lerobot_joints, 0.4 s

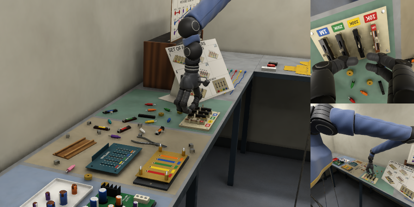R joints 55 82 -91 117 -60 -21 80, 459 -551 893, 2 -2 -100, 76 65 0, 19, tips 0 -21 159, 15 19 160, -15 20 160. Torso joints 925. Base. Camera 902 998 1465, -18 -93 -32, -98 18 2
{"j1.pos": 55.4, "j2.pos": 81.6, "j3.pos": -90.7, "j4.pos": 117.2, "j5.pos": -59.8, "j6.pos": -21.2, "j7.pos": 79.9, "grip.pos": 12, "thumb_x.pos": 0.0, "thumb_y.pos": -21.4, "thumb_z.pos": 158.7, "index_x.pos": 15.2, "index_y.pos": 19.4, "index_z.pos": 159.9, "middle_x.pos": -15.2, "middle_y.pos": 19.8, "middle_z.pos": 159.8, "t1.pos": 925.0, "forward.pos": 0.0, "left.pos": 0.0, "turn_left.pos": 0.0}

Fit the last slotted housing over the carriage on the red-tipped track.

{"j1.pos": 57.7, "j2.pos": 81.6, "j3.pos": -88.5, "j4.pos": 116.6, "j5.pos": -63.9, "j6.pos": -18.8, "j7.pos": 64.1, "grip.pos": 15, "thumb_x.pos": 0.0, "thumb_y.pos": -23.1, "thumb_z.pos": 158.6, "index_x.pos": 15.2, "index_y.pos": 21.2, "index_z.pos": 159.9, "middle_x.pos": -15.2, "middle_y.pos": 22.0, "middle_z.pos": 159.7, "t1.pos": 925.0, "forward.pos": 0.0, "left.pos": 0.0, "turn_left.pos": 0.0}
